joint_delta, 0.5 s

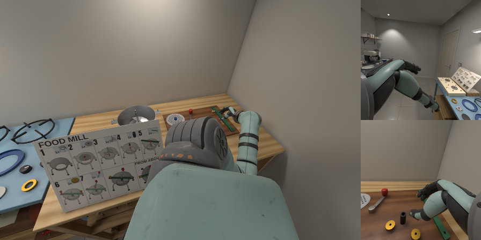R joints -33 4 99 101 87 -70 28, -129 -682 134, 59 -25 -77, -18 -97 18, 35, tips 12 16 104, 18 63 105, 3 63 105. L joints 29 123 18 133 -121 70 -72, 387 250 586, 70 -47 -54, -67 -69 -27, 81, tips 13 10 103, 18 -89 104, 3 -89 105. Torso joints 351. Base. Head -80 43. Camera 20 -81 626, 10 -72 -69, -98 -17 3

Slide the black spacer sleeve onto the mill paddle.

R525504484436427504588500t500500500i500500500m500500500 L501499500500500501499500
